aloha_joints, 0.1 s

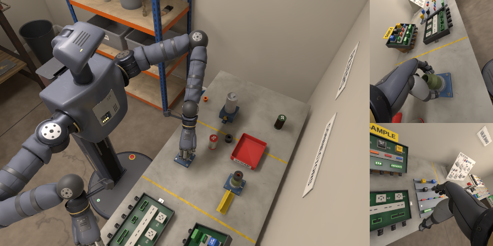R joints 68 89 -49 135 -114 99 -100, 402 -401 237, 0 0 -100, 77 -64 0, 96, tips 15 -12 123, 21 106 124, 4 106 125, -13 107 122, -28 104 102. L joints 110 45 -132 121 81 -23 11, 435 97 68, 0 0 -100, -39 92 0, 49, tips 15 -15 124, 24 -79 126, 6 -79 125, -10 -40 65, -21 -39 58. Torso joints 731. Base. Camera 738 -434 1141, -29 51 -81, 87 50 0
[1.914, 0.778, -2.298, 2.112, 1.406, -0.399, 0.189, 0.51, 0.015, -0.015, 0.124, 0.024, -0.079, 0.126, 0.006, -0.079, 0.125, -0.010, -0.040, 0.065, -0.021, -0.039, 0.058, 1.182, 1.551, -0.853, 2.358, -1.996, 1.730, -1.745, 1.00, 0.015, -0.012, 0.123, 0.021, 0.106, 0.124, 0.004, 0.106, 0.125, -0.013, 0.107, 0.122, -0.028, 0.104, 0.102, 0.731, 0.000, 0.000, 0.000]

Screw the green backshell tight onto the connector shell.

[1.826, 0.826, -2.187, 2.186, 1.022, -0.563, 0.695, 0.51, 0.015, -0.015, 0.124, 0.024, -0.079, 0.126, 0.006, -0.079, 0.125, -0.010, -0.040, 0.066, -0.021, -0.039, 0.059, 1.184, 1.549, -0.851, 2.358, -1.994, 1.734, -1.746, 1.00, 0.015, -0.012, 0.123, 0.021, 0.106, 0.124, 0.004, 0.106, 0.125, -0.013, 0.107, 0.122, -0.028, 0.104, 0.102, 0.730, 0.000, 0.000, 0.000]
